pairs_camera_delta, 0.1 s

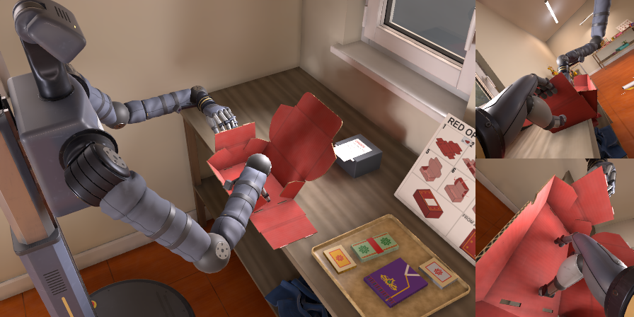R 74 92 1524, 34 64 69, -36 -59 72, 96, tips 16 -13 122, 24 106 124, 6 107 125, -10 40 66, -21 39 60. L -48 -74 1604, 41 91 -9, -31 23 92, 54, tips 15 -12 124, 21 -80 125, 4 -81 125, -12 -82 122, -27 -84 109. Base. Camera 1808, -5 -78 -63

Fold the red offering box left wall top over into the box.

R: position x=+0 y=+17 z=+7 rotation rx=-1.8 ry=-0.7 rz=-0.2 grip=-7 thumb thumb_x=+3 thumb_y=+5 thumb_z=+1 index index_x=+5 index_y=-15 index_z=+3 middle middle_x=+0 middle_y=+0 middle_z=+1 ring ring_x=+0 ring_y=-1 ring_z=-1 little little_x=+1 little_y=-1 little_z=-1 | L: position x=-24 y=+1 z=+16 rotation rx=-0.4 ry=-5.8 rz=-4.7 grip=+1 thumb thumb_x=+0 thumb_y=+0 thumb_z=+0 index index_x=+1 index_y=-2 index_z=+0 middle middle_x=+0 middle_y=+0 middle_z=+0 ring ring_x=+0 ring_y=+0 ring_z=+0 little little_x=+0 little_y=+0 little_z=+0 | base forward=+0 left=+0 turn_left=+0.0
